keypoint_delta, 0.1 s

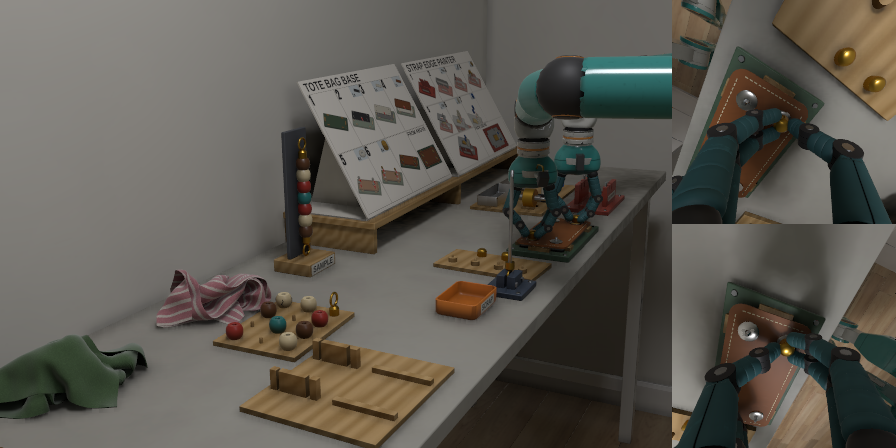R 475 442 1605, 0 100 -1, 99 -1 -13, 5, tips 0 -12 144, 12 11 145, -12 11 146. L 362 441 1503, 1 100 0, -100 1 2, 6, tips 0 12 144, 12 -11 145, -12 -11 145. Base. Camera 484, -1 27 96, 100 3 0

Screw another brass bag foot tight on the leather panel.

R501500500508500511490500493t500513495i500489495m500489496 L501500501508500509490500490t500479488i500517492m500518491 B500500500
